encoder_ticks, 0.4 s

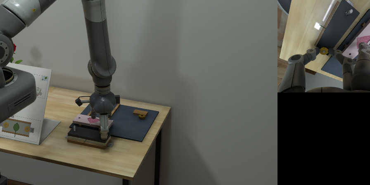R joints 18 53 -1 121 2 8 -62, 453 -136 822, 0 0 -100, 79 61 0, 24, tips 0 -24 176, 30 113 167, 0 23 178, -30 112 167. Torso joints 899. Camera -827 -979 1801, 78 42 -47, 48 -88 2
2258,2652,2041,3420,2067,2134,1344,24,0,-24,176,30,113,167,0,23,178,-30,112,167,899

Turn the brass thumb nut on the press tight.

2208,2655,1986,3418,2412,2152,1614,9,0,-15,173,30,102,174,0,8,173,-30,99,175,899
